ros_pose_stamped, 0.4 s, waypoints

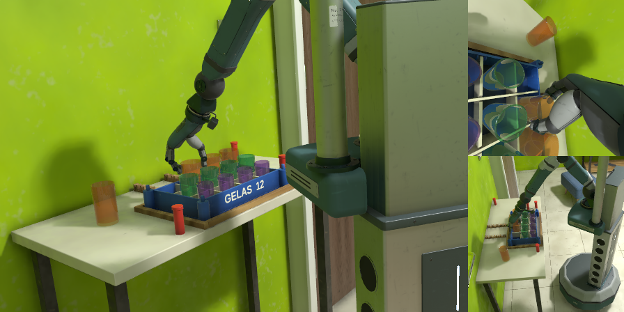R 464 357 97, 29 -25 -93, 29 94 -17, 52, tips 15 13 125, 21 80 126, 4 79 126. Base. Camera -848 504 411, 96 -19 -22, -22 -97 -8
pose: {position: {x: 0.4644, y: 0.3571, z: 0.0974}, orientation: {x: 0.131, y: 0.972, z: -0.107, w: 0.162}}
gripper: {position: 0.0515}
thumb: {thumb_x: 0.0152, thumb_y: 0.0127, thumb_z: 0.1245}
index: {index_x: 0.0215, index_y: 0.0797, index_z: 0.1256}
middle: {middle_x: 0.0043, middle_y: 0.0787, middle_z: 0.1255}
base: {forward: 0.0000, left: 0.0000, turn_left: 0.000}

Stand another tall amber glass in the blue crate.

pose: {position: {x: 0.4643, y: 0.3572, z: 0.0976}, orientation: {x: 0.135, y: 0.972, z: -0.111, w: 0.157}}
gripper: {position: 0.0583}
thumb: {thumb_x: 0.0151, thumb_y: 0.0081, thumb_z: 0.1246}
index: {index_x: 0.0216, index_y: 0.0844, index_z: 0.1255}
middle: {middle_x: 0.0042, middle_y: 0.0833, middle_z: 0.1256}
